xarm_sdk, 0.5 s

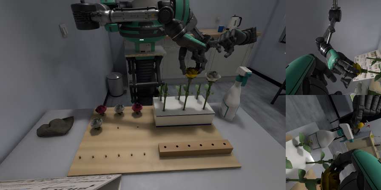R 489 135 1064, 38 2 -92, -17 98 -4, 43, tips 15 17 124, 24 75 125, 6 75 125, -11 43 55, -22 42 50. L 422 293 1108, 73 -52 -45, 25 81 -53, 10, tips 15 -29 124, 15 -65 125, 6 -43 74, -10 -40 66, -22 -39 59. Base. Camera 961 -97 1272, -84 6 -54, 9 100 -3
right.set_servo_cartesian([488.9, 134.5, 1063.5, -177.3, 22.3, -169.2])
right.set_gripper_position(377)
right.move_thumb(15.5, 17.4, 124.2)
right.move_index(24.1, 74.6, 125.4)
right.move_middle(6.1, 75.5, 125.3)
right.move_ring(-10.5, 43.1, 55.2)
right.move_little(-22.2, 42.4, 50.4)
left.set_servo_cartesian([422.1, 292.8, 1108.1, -130.0, 45.8, -156.4])
left.set_gripper_position(91)
left.move_thumb(14.7, -28.8, 123.9)
left.move_index(14.9, -65.0, 125.4)
left.move_middle(6.5, -43.2, 73.9)
left.move_ring(-9.8, -40.0, 65.9)
left.move_little(-21.5, -39.4, 59.3)
base.move(0.0, 0.0, 0.0)

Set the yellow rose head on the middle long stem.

right.set_servo_cartesian([488.9, 134.9, 1055.1, -177.3, 22.2, -169.2])
right.set_gripper_position(248)
right.move_thumb(16.6, 40.2, 119.2)
right.move_index(21.9, 62.7, 123.5)
right.move_middle(6.1, 63.6, 122.4)
right.move_ring(-10.8, 43.4, 55.0)
right.move_little(-21.6, 41.9, 50.8)
left.set_servo_cartesian([421.9, 293.1, 1107.9, -130.0, 45.8, -156.4])
left.set_gripper_position(85)
left.move_thumb(14.7, -29.0, 123.9)
left.move_index(14.6, -65.2, 125.3)
left.move_middle(6.4, -43.3, 74.1)
left.move_ring(-9.8, -40.0, 66.0)
left.move_little(-20.9, -39.7, 58.4)
